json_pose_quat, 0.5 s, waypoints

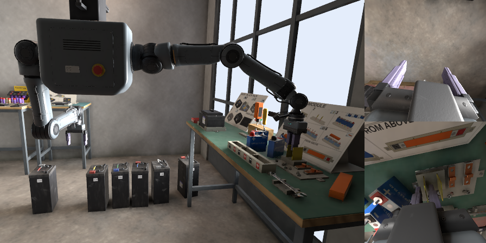R -35 -888 894, -1 0 -100, -99 -13 1, 20. L 454 259 751, 0 0 -100, 0 -100 0, 94. Base. Camera -952 -314 1175, 98 -7 -19, -7 -100 3
{"right": {"position": [-0.035, -0.888, 0.894], "rotation": [0.002, 0.752, -0.660, -0.003], "gripper": 0.020}, "left": {"position": [0.454, 0.259, 0.751], "rotation": [0.000, 1.000, 0.000, 0.000], "gripper": 0.094}, "base": [0.000, 0.000, 0.000]}

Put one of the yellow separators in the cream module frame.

{"right": {"position": [-0.036, -0.887, 0.894], "rotation": [0.000, 0.752, -0.659, -0.002], "gripper": 0.001}}
